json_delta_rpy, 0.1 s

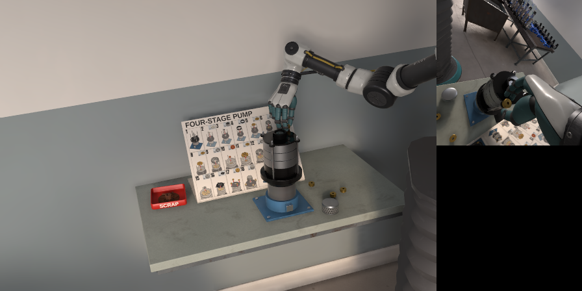R 494 -432 282, 0 0 -100, 30 95 0, 27, tips 15 26 125, 24 68 125, 6 67 125, -10 41 66, -21 39 60. Base. Camera 247 947 880, 31 -85 -43, -95 -30 -9

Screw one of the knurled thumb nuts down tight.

{"arm": {"position": {"x": 0.3, "y": -0.3, "z": -0.4}, "rotation": {"roll": -0.1, "pitch": -0.1, "yaw": 0.3}, "grip": 0.17}}
